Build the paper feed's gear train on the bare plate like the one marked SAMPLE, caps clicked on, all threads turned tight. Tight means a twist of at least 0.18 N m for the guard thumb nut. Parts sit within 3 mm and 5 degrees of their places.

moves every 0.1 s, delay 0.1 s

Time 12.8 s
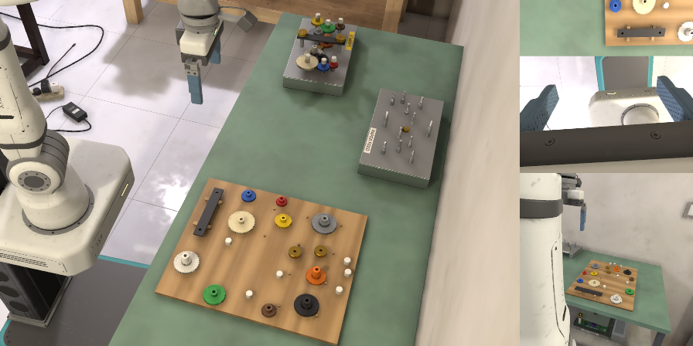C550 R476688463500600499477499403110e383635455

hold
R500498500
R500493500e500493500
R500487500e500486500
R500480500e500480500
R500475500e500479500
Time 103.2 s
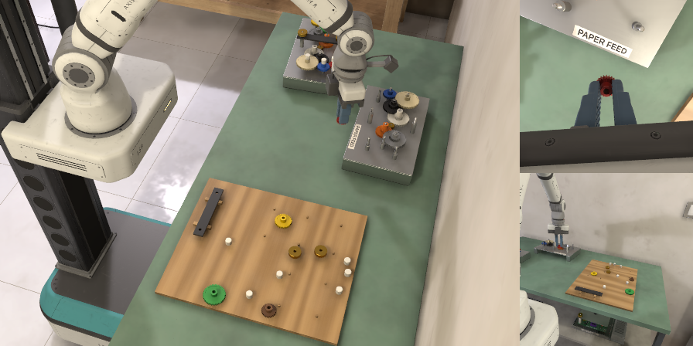C550 R548737488500600500515500401012e476622492

R536497544
R536500544
R535502543
R531504537
R524505528
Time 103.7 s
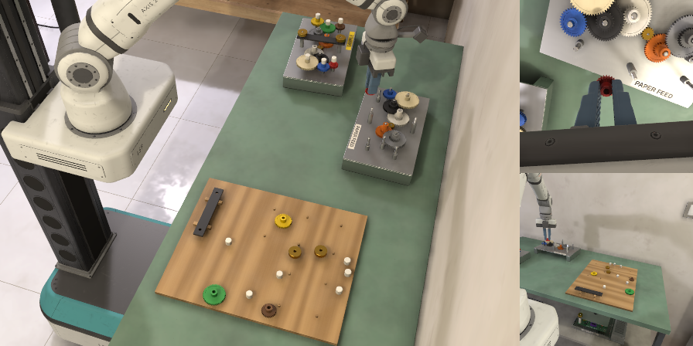C550 R569736513500600500515500401012e487634503

R513505515
R504504505
hold
hold
hold
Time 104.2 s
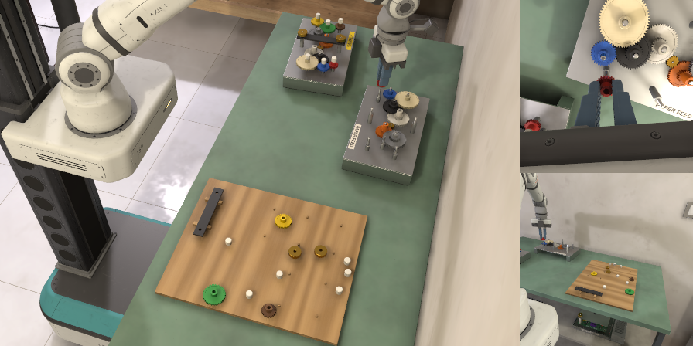C550 R576738520500600500515500401012e492641507

R500506500
R499511500
R499512501
R500508501
R500506500
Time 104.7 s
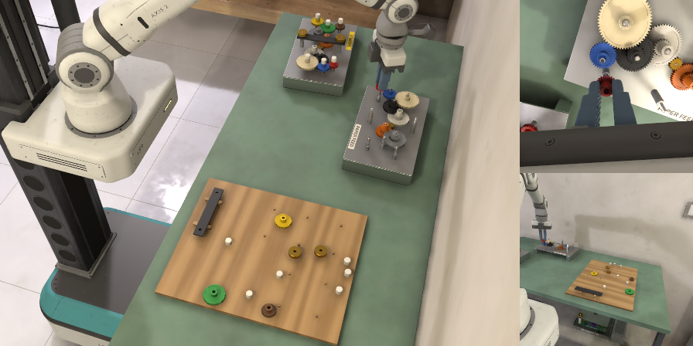C550 R575741521500600500515500401012e493642507

R500506500
hold
R500501500
hold
hold
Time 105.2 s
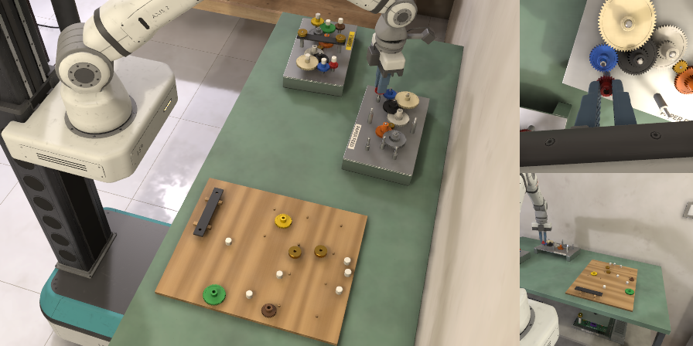C550 R575744521500600500515500401012e493644508

R500506500
R500512500
R500513500
R500508500
R500503500
hold
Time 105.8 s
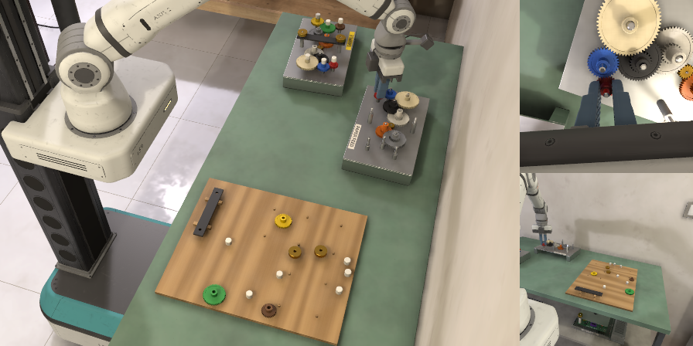C550 R575748521500600500515500401012e494645508

hold
R500501500500500500510
hold
hold
hold
hold
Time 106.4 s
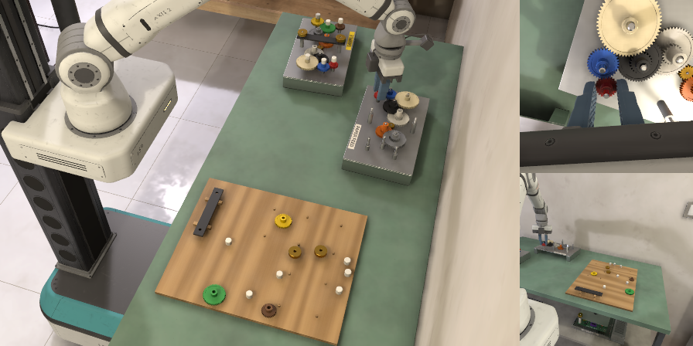C550 R576748521500600500515500401022e495646508

hold
R499488500
R498475498
R492466489
R484468477
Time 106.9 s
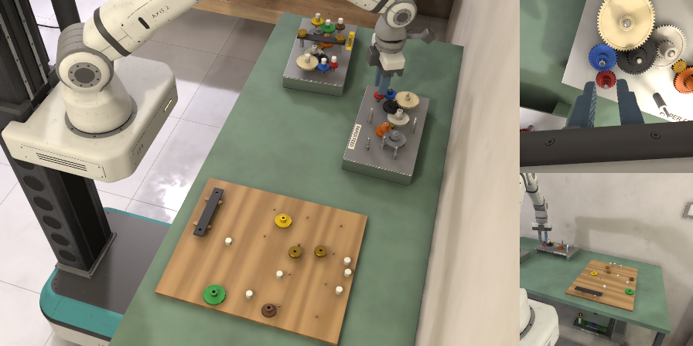C550 R575742520500600500515500401022e493643507

R475480464
R469494456
R467502452
R467503452
R466503452
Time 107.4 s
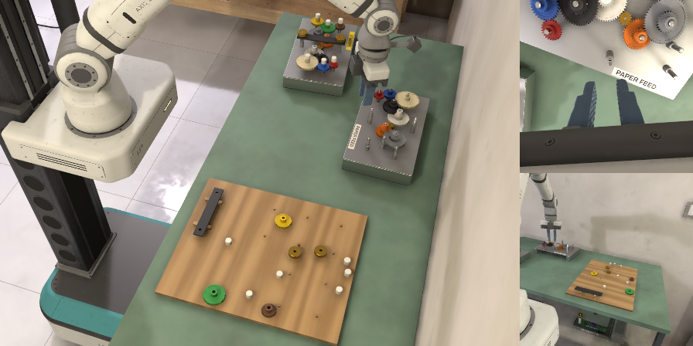C550 R561736500500600500515500401022e483629498

R466504452
R467506452
R467509452
R467512453
R467514453
